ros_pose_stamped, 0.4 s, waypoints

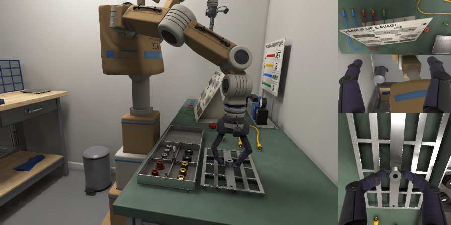R 436 -495 912, 0 0 -100, -100 5 0, 34, tips 0 -25 146, 0 25 146. L 374 166 1357, 0 0 -100, 0 -100 0, 126, tips 0 75 146, 0 -74 147. Base. Camera 340 -1101 1218, -15 96 -25, 99 16 1
right_pose: {position: {x: 0.4359, y: -0.4948, z: 0.9119}, orientation: {x: 0.689, y: -0.725, z: 0.000, w: 0.001}}
right_gripper: {position: 0.0339}
right_thumb: {thumb_x: 0.0000, thumb_y: -0.0255, thumb_z: 0.1457}
right_index: {index_x: 0.0000, index_y: 0.0251, index_z: 0.1465}
left_pose: {position: {x: 0.3744, y: 0.1661, z: 1.3568}, orientation: {x: -1.000, y: 0.000, z: 0.001, w: 0.001}}
left_gripper: {position: 0.1261}
left_thumb: {thumb_x: 0.0000, thumb_y: 0.0746, thumb_z: 0.1460}
left_index: {index_x: 0.0000, index_y: -0.0741, index_z: 0.1465}
base: {forward: 0.0000, left: 0.0000, turn_left: 0.000}

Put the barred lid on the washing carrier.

right_pose: {position: {x: 0.4361, y: -0.4951, z: 0.9122}, orientation: {x: 0.686, y: -0.728, z: -0.001, w: -0.002}}
right_gripper: {position: 0.0256}
right_thumb: {thumb_x: 0.0000, thumb_y: -0.0214, thumb_z: 0.1456}
right_index: {index_x: 0.0000, index_y: 0.0201, index_z: 0.1465}
left_pose: {position: {x: 0.3739, y: 0.1664, z: 1.3568}, orientation: {x: -1.000, y: 0.000, z: 0.001, w: 0.000}}
base: {forward: 0.0003, left: 0.0003, turn_left: 0.000}
